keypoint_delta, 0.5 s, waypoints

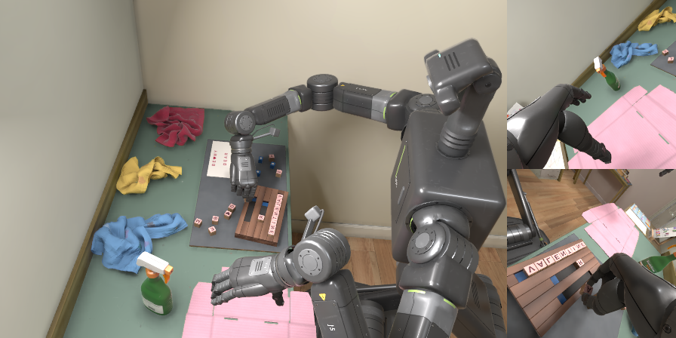R 56 941 844, 0 100 0, 19 0 -98, 6, tips 16 31 124, 16 59 125, 7 45 63, -10 42 56, -22 42 51. L 51 738 411, 0 100 0, 98 0 -22, 96, tips 15 12 123, 21 -106 124, 4 -106 125, -13 -107 122, -28 -104 102. Base. Camera 1014, 6 70 71, 100 -8 0

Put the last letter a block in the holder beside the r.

R536500475488501485512501515t501512497i502488496m500499500r500500500l500500500 L500500500 B500500500
